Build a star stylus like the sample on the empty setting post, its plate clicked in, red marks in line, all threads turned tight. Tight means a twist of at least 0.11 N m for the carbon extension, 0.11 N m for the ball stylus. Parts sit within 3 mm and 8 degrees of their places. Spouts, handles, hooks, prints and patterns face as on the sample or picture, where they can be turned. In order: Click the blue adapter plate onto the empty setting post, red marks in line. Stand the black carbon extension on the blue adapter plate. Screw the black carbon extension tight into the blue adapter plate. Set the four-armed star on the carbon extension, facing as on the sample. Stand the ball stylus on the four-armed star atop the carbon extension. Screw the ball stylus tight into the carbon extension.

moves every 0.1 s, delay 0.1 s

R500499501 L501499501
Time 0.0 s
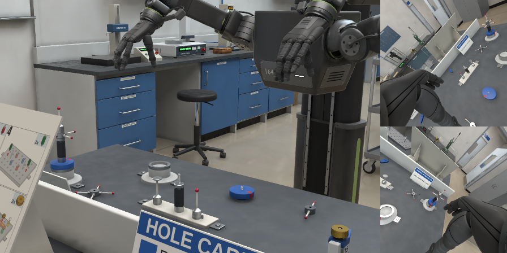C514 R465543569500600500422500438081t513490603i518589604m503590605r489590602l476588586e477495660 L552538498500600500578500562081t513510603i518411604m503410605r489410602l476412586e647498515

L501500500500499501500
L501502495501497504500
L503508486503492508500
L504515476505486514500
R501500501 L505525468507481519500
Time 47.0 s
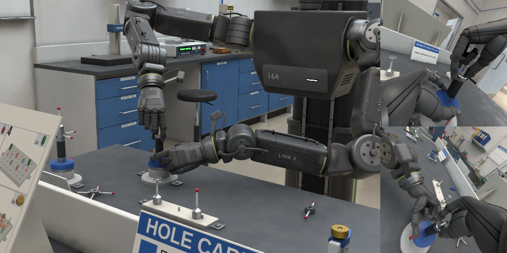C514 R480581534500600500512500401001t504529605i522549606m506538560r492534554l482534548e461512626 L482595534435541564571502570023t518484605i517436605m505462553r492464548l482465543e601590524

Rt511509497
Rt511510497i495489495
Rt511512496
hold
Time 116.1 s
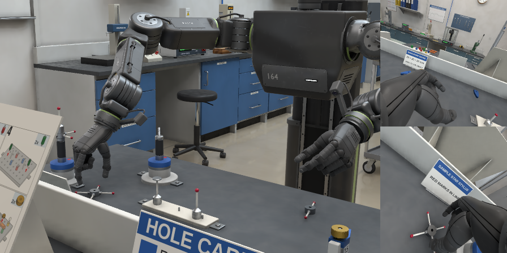C514 R445598508500600500427500432034t513507604i513572605m506536562r492534555l482533550e467523594 L551575465417555505505499600027t512488604i513433605m505463563r492466556l482467550e656573514

hold
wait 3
R502499502 L499500502
hold
hold
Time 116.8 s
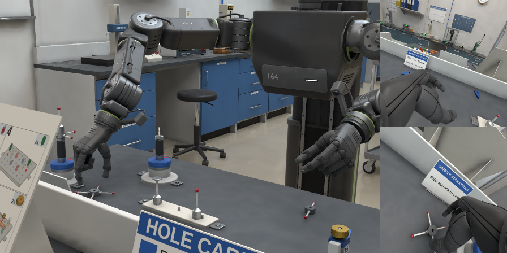C514 R445598508501600500426500432034t513507604i513572605m506536562r492534555l482533550e467523594 L552575464417555504505499600027t512488604i513433605m505463563r492466556l482467550e656573514

R501499501
hold
hold
R500508501t500506500i500496500
R500517501i500490500
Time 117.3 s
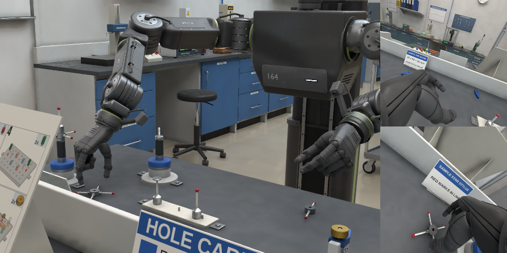C514 R445598508501600500426500432034t513507604i513572605m506536562r492534555l482533550e467523594 L551575465417555504505499600027t512488604i513433605m505463563r492466556l482467550e656573514

R501522501t500506500i500496500
R501519501t500504500i500495500
R501512501t500504501i500497500
Rt500499500i500498499 L501499502
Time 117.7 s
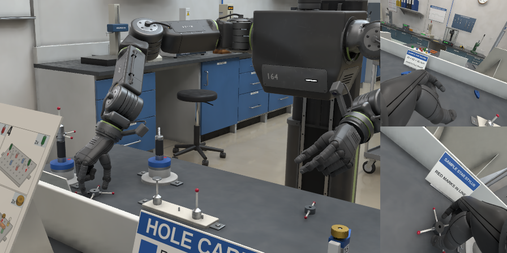C514 R445605508501600500427500432024t513514604i513565606m506536562r492534555l482533550e467527593 L551575465417556504505499600027t512488604i513433605m505463563r492466556l482467550e656573514

Rt500505500i500494499
Rt500502500i500499500
Rt500505500i500496500
Rt500501500i500499500
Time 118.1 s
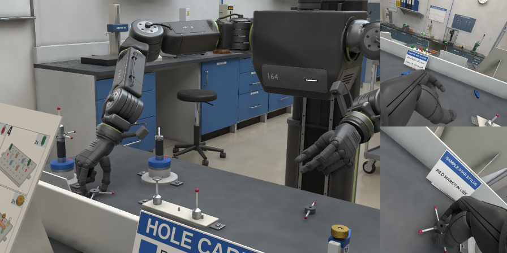C514 R446606508501600500427500432019t513517605i513561605m506536562r492534555l482533550e468528593 L551575465417555504505499600027t512488604i513433605m505463563r492466556l482467550e656573514

Rt500505500i500496500
Ri500496500
Rt500505500
Rt500505500i500496500
Rt499504500i500496500
